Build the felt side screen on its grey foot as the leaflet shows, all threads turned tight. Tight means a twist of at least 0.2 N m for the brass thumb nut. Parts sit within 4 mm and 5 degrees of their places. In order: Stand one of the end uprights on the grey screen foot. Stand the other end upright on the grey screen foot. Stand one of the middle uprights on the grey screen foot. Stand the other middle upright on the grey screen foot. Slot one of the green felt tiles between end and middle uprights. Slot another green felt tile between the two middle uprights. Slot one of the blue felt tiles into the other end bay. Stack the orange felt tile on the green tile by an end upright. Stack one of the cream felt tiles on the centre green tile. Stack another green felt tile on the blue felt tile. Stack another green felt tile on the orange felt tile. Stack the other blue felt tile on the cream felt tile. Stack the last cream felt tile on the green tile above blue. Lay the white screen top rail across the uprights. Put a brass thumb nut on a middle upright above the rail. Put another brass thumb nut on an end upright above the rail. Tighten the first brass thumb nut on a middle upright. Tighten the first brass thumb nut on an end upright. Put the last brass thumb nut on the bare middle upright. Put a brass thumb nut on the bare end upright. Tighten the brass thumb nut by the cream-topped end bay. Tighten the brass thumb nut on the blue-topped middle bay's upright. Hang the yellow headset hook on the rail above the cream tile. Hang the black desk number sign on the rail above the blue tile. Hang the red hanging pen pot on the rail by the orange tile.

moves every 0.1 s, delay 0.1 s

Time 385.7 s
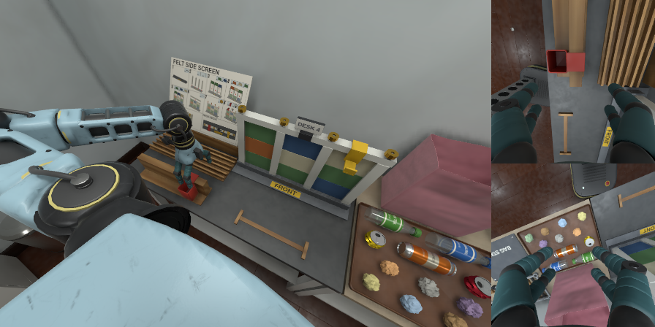C551 R615573262500600501431500572055t519464631i519535631m481536631r481464631e613523185 L452623337500600500541500591100t519558632i519442631m481442631r481558631e393547292 E539552

L478515501
L489507500
hold
hold
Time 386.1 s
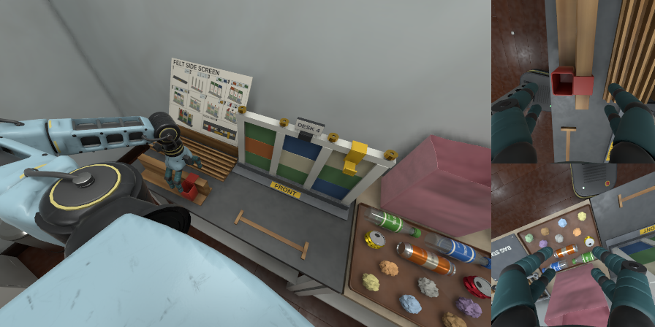C551 R615574262500600500431500572055t519464631i519535631m481536631r481464631e614523185 L445630338500600500541500591100t519558632i519442631m481442631r481558631e392547289 E539552

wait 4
L501499499
hold
hold
hold
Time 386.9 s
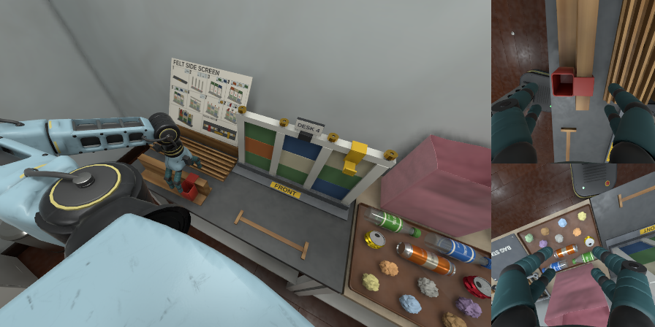C551 R615574262500600500431500572055t519464631i519535631m481536631r481464631e613523185 L445630338500600500541500591100t519558632i519442631m481442631r481558631e392547290 E539552

L500505499
L499511498
L499518498
L498523499t500497500i500503500m500503500r500497500
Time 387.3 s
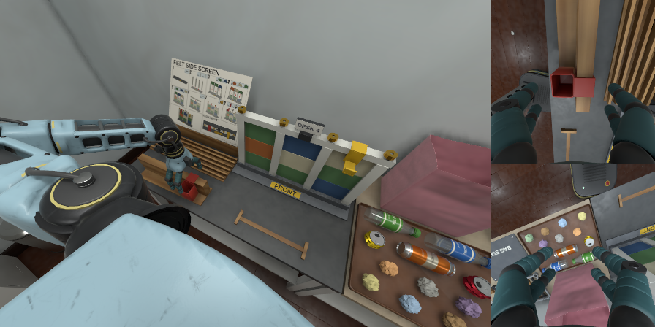C551 R615574262500600500431500572055t519464631i519535631m481536631r481464631e613523185 L445633337500600500541500591100t519558632i519442631m481442631r481558631e393547291 E539552

L499525499i500505501m500506501r500495501
L499524499i500504500m500505500r500496500
L500520499t500491500i500504500m500505500r500496500
L499516498t500497499i500503499m500504499r500497499
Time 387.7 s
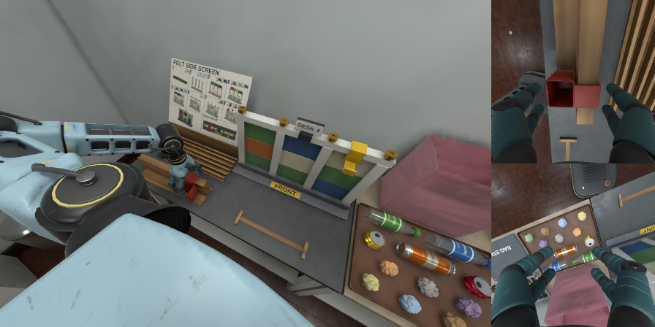C551 R615574262500600500431500572055t519464631i519535631m481536631r481464631e613523185 L445641337500600500541500591091t519554632i519447632m481447631r481553632e394547295 E539552

L500509499t500497500i500503500m500504500r500497500
Lt500497500i500504500m500504500r500496500
L500501499t500499500i500501500m500501500r500499500
Lt500496500i500506501m500507501r500494501
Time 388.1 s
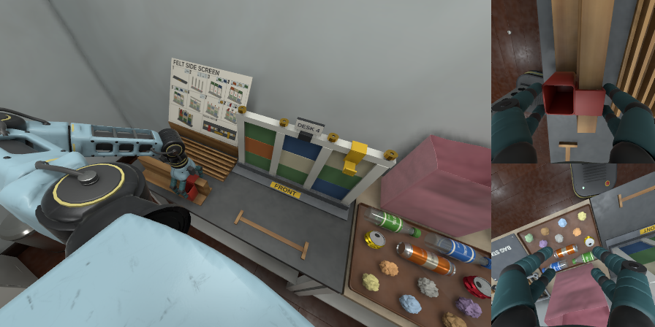C551 R615574262500600501431500572055t519464631i519535631m481536631r481464631e614523185 L445643337500600500541500591083t519549631i519450631m481450631r481550631e395547296 E539552

Lt500493500i500511501m500512501r500489501
Lt500491501i500514501m500515501r500486501
hold
Lm500514500
Lt500493500
hold
L499496499
L500491499e497503493
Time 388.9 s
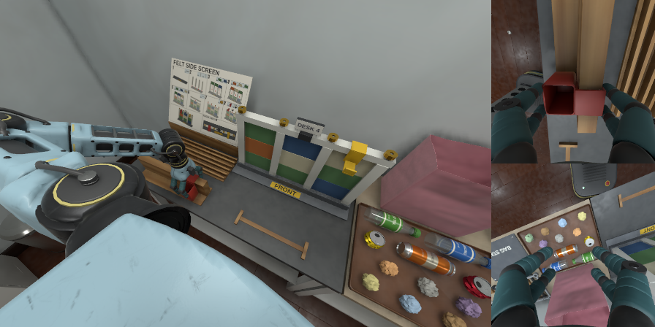C551 R615574262500600500431500572055t519464631i519535631m481536631r481464631e613523185 L445643337500600500541500591079t519548631i519452632m481452631r481548632e395547296 E539552

L500479499
L501465499
L502451499
L505442500
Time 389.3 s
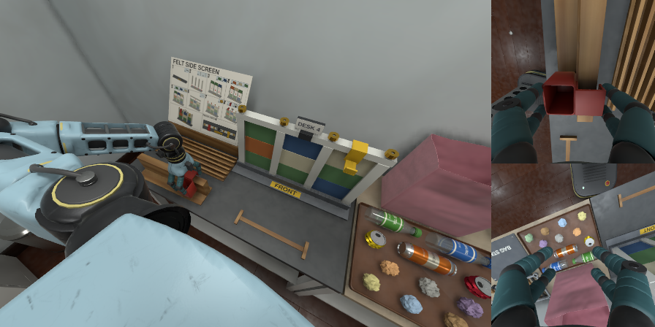C551 R615573262500600501431500572055t519464631i519535631m481536631r481464631e613523185 L445632337500600501541500591079t519548631i519452632m481452631r481548632e393546291 E539552

L513440502
L525442505500501500500e503505509
L536447508
L545452510
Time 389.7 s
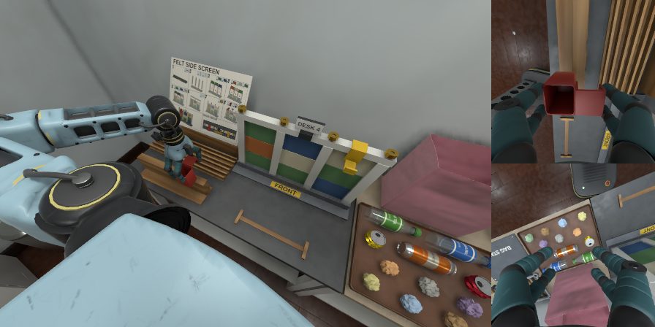C551 R615573262500600501431500572055t519464631i519535631m481536631r481464631e613523185 L452613339500600501541499591079t519548631i519452632m481452631r481548632e393547292 E539552

L549455511500501500500
L552457512500502500500
L552458512
L553458512
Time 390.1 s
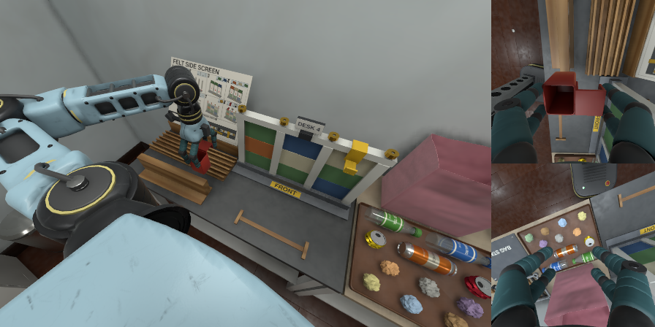C551 R615573262500600500431500572055t519464631i519535631m481536631r481464631e613523185 L468599344499600501543500590079t519548631i519452632m481452631r481548632e401548308 E539552

L553459512500501499500
L553459512
L553464512500501499500e549493540
L553471512e550489535
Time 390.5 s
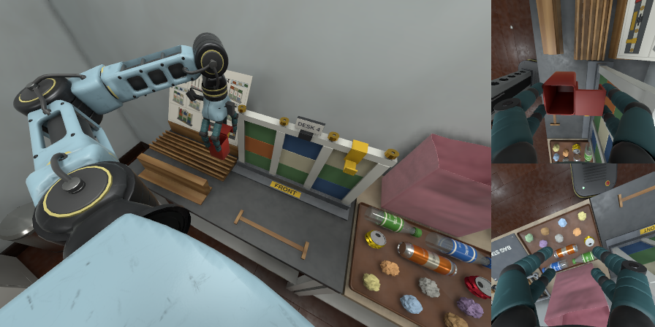C551 R615573262500600500431500572055t519464631i519535631m481536631r481464631e613523185 L486586348500600500544500590079t519548631i519452632m481452631r481548632e415547323 E539552

L552480513500501500500e549490530
L550487513
L545493515
L535498517
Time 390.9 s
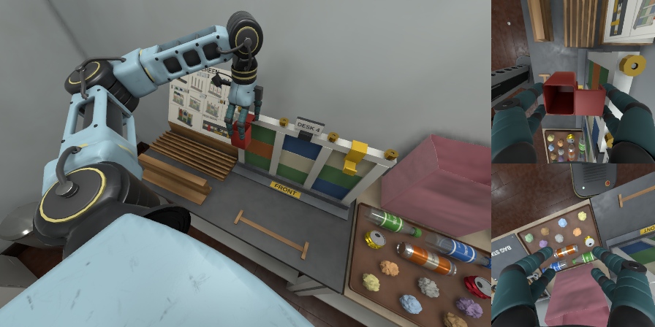C551 R615574262500600500431500572055t519464631i519535631m481536631r481464631e613523185 L502581353499600499544501590079t519548631i519452632m481452631r481548632e431545333 E539552

L524501518
L515502517
L508502513
L504502507
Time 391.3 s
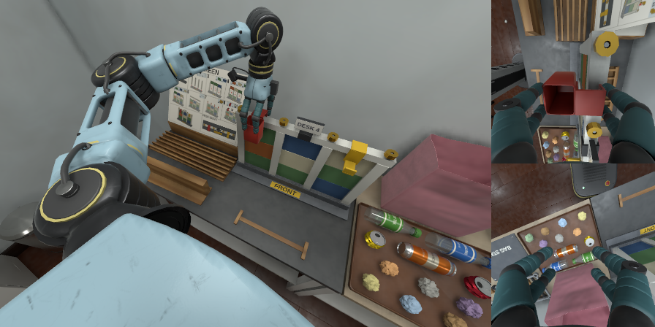C551 R615574262500600501431500572055t519464631i519535631m481536631r481464631e613523184 L509581359499600499544501590079t519548631i519452632m481452631r481548632e439544335 E539552

L501502503
hold
L499501499
hold
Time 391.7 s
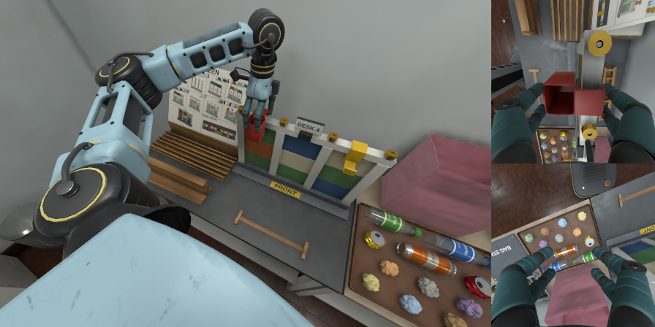C551 R615574262500600501431500572055t519464631i519535631m481536631r481464631e613523185 L510582360500600500544500590079t519548631i519452632m481452631r481548632e439544335 E539552

hold
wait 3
L502499501
L504499503501499500500
L505500505
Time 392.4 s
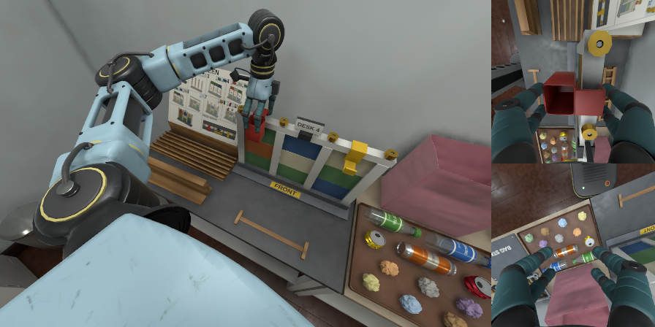C551 R615574262500600501431500572055t519464631i519535631m481536631r481464631e613523185 L510582361500600500544500590079t519548631i519452632m481452631r481548632e440545336 E539552

L504501505
L502503504
L500504502
L499505500
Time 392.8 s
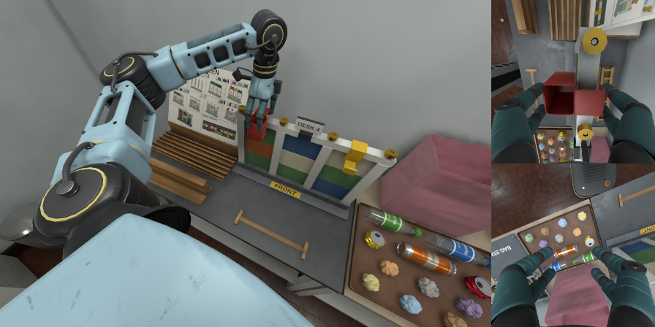C551 R615574262500600501431500572055t519464631i519535631m481536631r481464631e613523185 L511583362500600501544500590079t519548631i519452632m481452631r481548632e441545336 E539552

L499506499
L499509498
L499511498
L499511498
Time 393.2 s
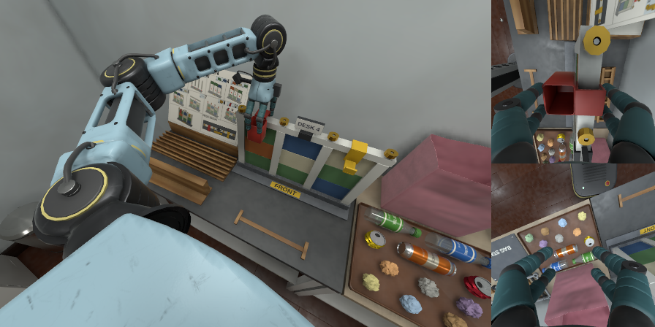C551 R615574262500600501431500572055t519464631i519535631m481536631r481464631e613523185 L511586362499600501544499590079t519548631i519452632m481452631r481548632e441546336 E539552

L499510498
L498507498
hold
hold
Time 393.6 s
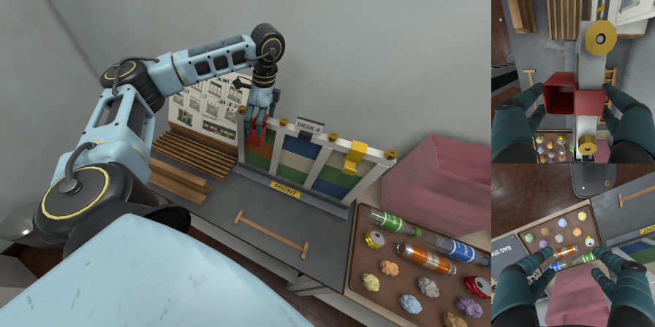C551 R615574262500600501431500572055t519464631i519535631m481536631r481464631e613523185 L511589362500600501544499590079t519548631i519452632m481452631r481548632e440547336 E539552

hold
Lt500494500i500509500m500510500r500491500
Lt500498500i500503500m500503500r500497500
Lt500501500i500499500m500499500r500501500
Lt500503500i500497500m500497500r500503500
Lt500505500i500495500m500495500r500505500
Lt500507500i500492500m500493500r500508500
L500500499i500495500r500505500
Lt500503500m500497500
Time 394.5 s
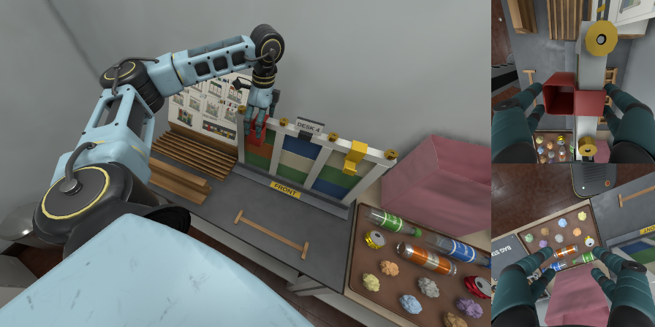C551 R615574262500600501431500572055t519464631i519535631m481536631r481464631e613523185 L511589362500600501544499590092t519554631i519446632m481446631r481554632e440547336 E539552

L500499499i500499499r500501499
L499493499
L498486498
L494476492
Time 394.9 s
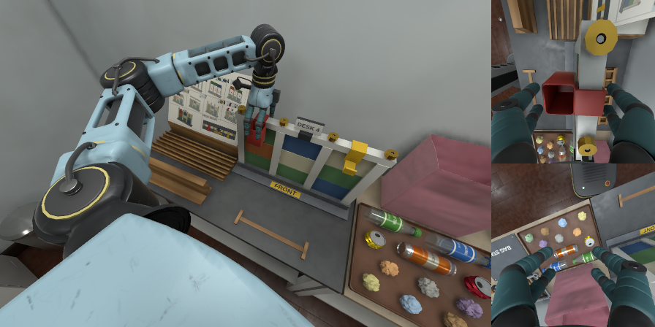C551 R615574262500600500431500572055t519464631i519535631m481536631r481464631e613523185 L511588362500600501544499590095t519556631i519444631m481445631r481556631e440546336 E539552

L487471483
L477477470
L467489457
L460498449499500500500
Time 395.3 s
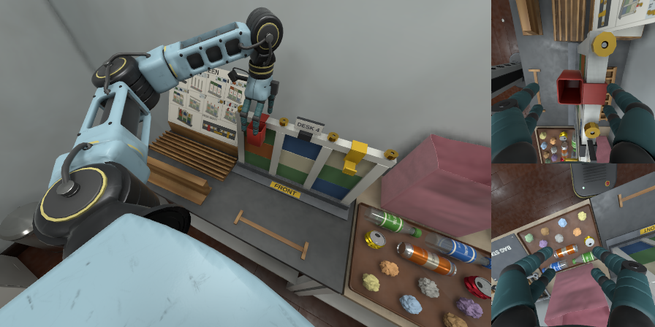C551 R615574262500600500431500572055t519464631i519535631m481536631r481464631e613523184 L506580356500600501544499590095t519556631i519444631m481445631r481556631e433545333 E539552

L457502445
L458504447
L462504451
L470504461
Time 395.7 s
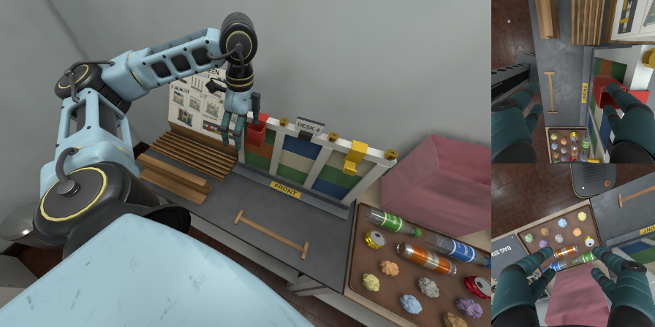C551 R615574262500600500431500572055t519464631i519535631m481536631r481464631e613523185 L494580339501600502543498590095t519556631i519444631m481445631r481556631e419546326 E539552

L479502472
L488501484
hold
hold
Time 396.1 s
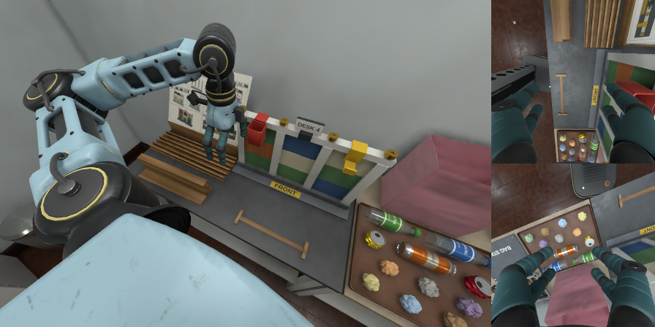C551 R615574262500600500431500572055t519464631i519535631m481536631r481464631e613523185 L487581330500600501543499590095t519556631i519444631m481445631r481556631e414546322 E539552

L499500498
hold
hold
hold
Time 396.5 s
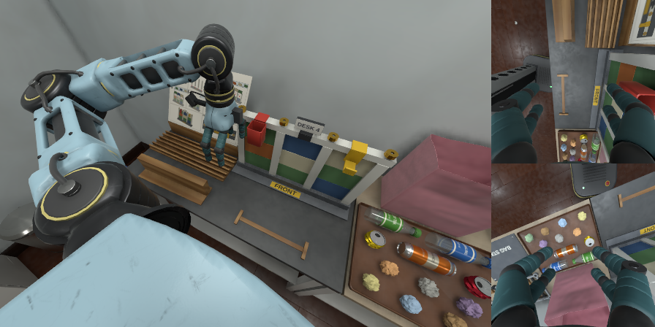C551 R615574262500600500431500572055t519464631i519535631m481536631r481464631e613523185 L487581330500600500543500590095t519556631i519444631m481445631r481556631e413546322 E539552

hold
hold
hold
hold
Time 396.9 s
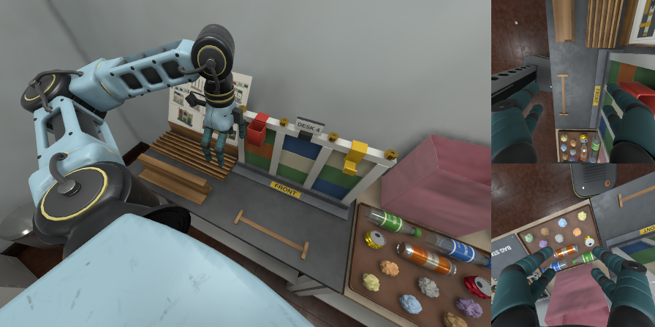C551 R615574262500600501431500572055t519464631i519535631m481536631r481464631e613523185 L487581330500600500543500590095t519556631i519444631m481445631r481556631e413546322 E539552

hold
hold
hold
hold
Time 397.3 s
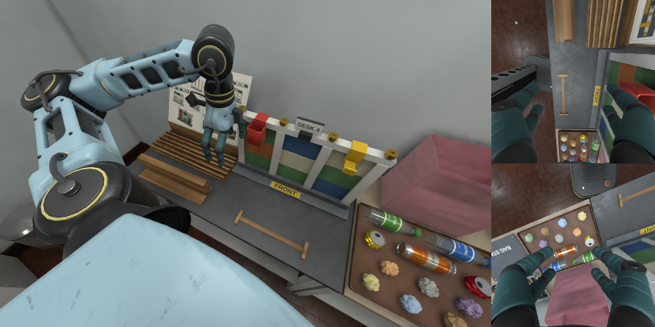C551 R615574262500600500431500572055t519464631i519535631m481536631r481464631e613523185 L487581330500600500543500590095t519556631i519444631m481445631r481556631e413546322 E539552

done
